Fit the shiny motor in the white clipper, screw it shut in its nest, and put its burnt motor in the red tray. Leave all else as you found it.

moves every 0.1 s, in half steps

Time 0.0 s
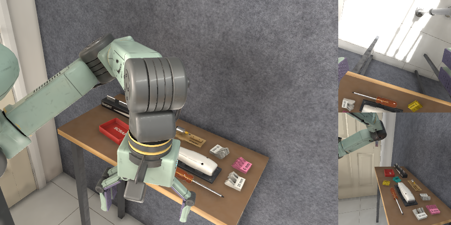C533 R499607329500600500402500520120e468573410

R500500500500500500460
R508510520500490500460
R523524549500472500460
R536540580500456500460
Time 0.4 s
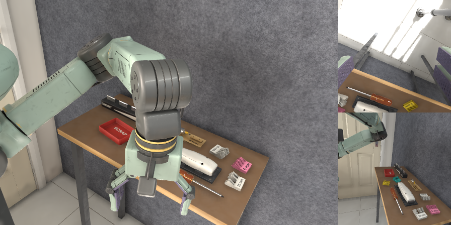C533 R502610336500600500400500507105e466574413

R543548597500446500460
R547552608500440500460
R549554613500438500460
R548552611500440500460
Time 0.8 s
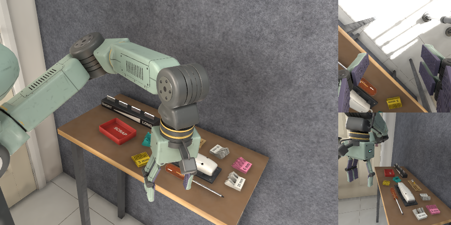C533 R512621358500600500406500465069e457578425

R547552608500440500468
R547552608500440500500
R548552611501440498500
R544548600503444499500
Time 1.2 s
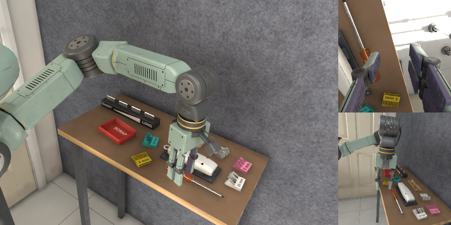C533 R522632381500600499429499429041e450582433

R538542586503452499500
R526530560501466498500
R513514529
hold
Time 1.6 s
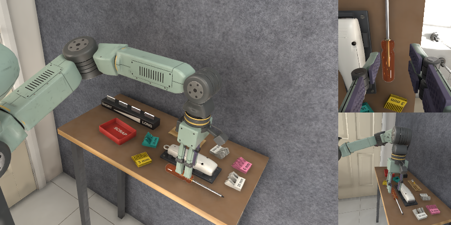C533 R526637391500600499445500417041e448585436

hold
hold
hold
R513504504500500500491
R524514510
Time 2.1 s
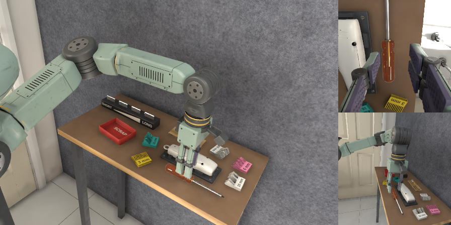C533 R527637391500600500445500417041e448585435

R521532508
R507546504
R500552500
R500550500
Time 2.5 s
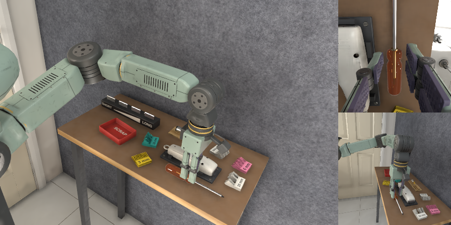C533 R529646392500600500445500417032e450589436

R500540500
R500526500
R498512499
hold
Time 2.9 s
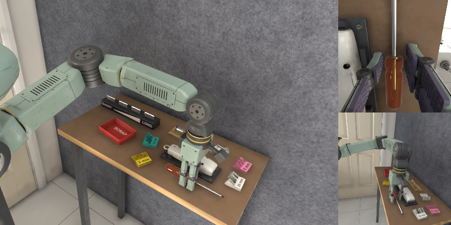C533 R529652392500600500445500417032e451591437

R500500500
hold
R500500500502500501489
hold
R500500500500500500500
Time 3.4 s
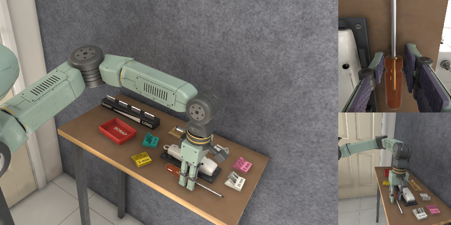C533 R529652392500600501445500417026e451591436

hold
R500496500
R500480500
R500460500
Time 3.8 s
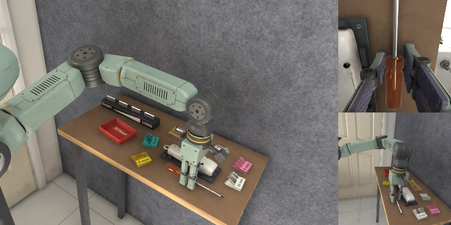C533 R529650392500600500445500417025e450591436

R497448496
R489450490
R469470471
R448494452
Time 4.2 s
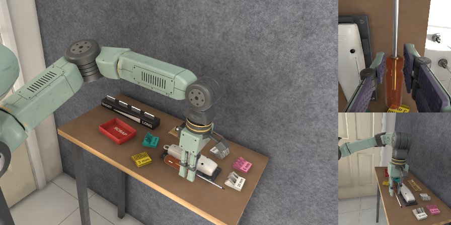C533 R526641390500600500445500417025e449586436

R438508440499498502500
R436508439499498502500
R435508437e491496505
R439516443499496502500e500520509
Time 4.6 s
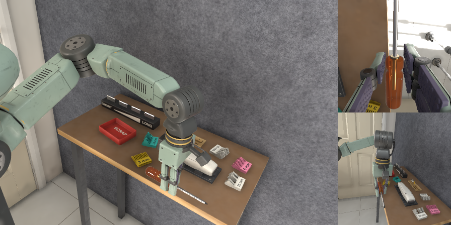C533 R513643377500600501445501416025e446584437

R458554459499486502500e512550512
R478594476499472502500e517556511
R492600485499456502500
R495576488500442500500
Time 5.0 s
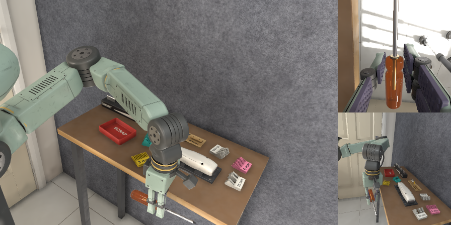C533 R507658371499600500462500407025e448593439

R496542494501422498500
R498514499501406498500
R500500500498396499500
R500498500497396501500
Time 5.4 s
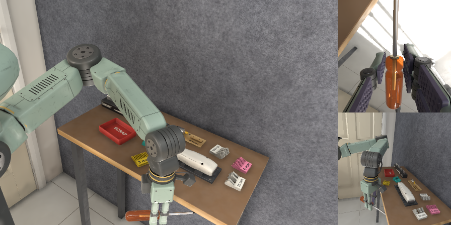C533 R507664370500600500524500403025e448590438

R500496500500396500500e498484495
R500488500500402500500e499506502
R502472501500426500500e496502503
R504454506499454502500e492484498
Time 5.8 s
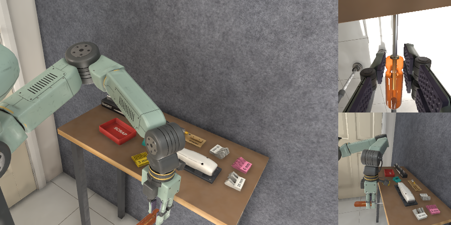C533 R507661370500600500578500438025e448589438

R508444511500478500500e491486500
R511444519e495510506
R517452529e496514507
R522456536502500501500e496504504
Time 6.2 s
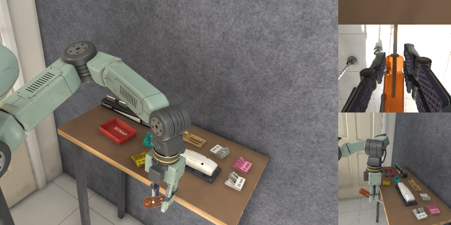C533 R509651373500600499584499446025e446589439

R522468536e495494502
R520480532e496494500
R518490527
R514494521
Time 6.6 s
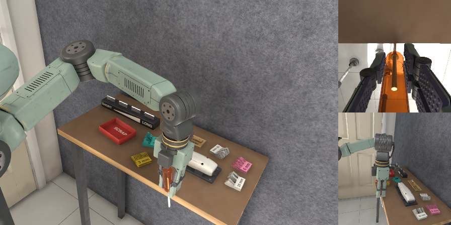C533 R513646380499600500584500446026e445589439

R507498512
R503494504
R495472491
R490444484
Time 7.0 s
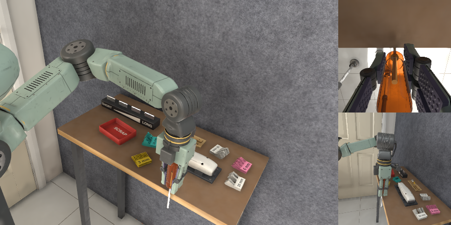C533 R514643381500600500584500446025e445587439

R491416487
R495396493
R497388496
R499390497
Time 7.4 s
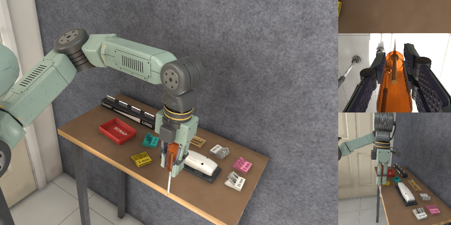C533 R513624379500600500584500446025e443578435

R499428497
hold
hold
hold
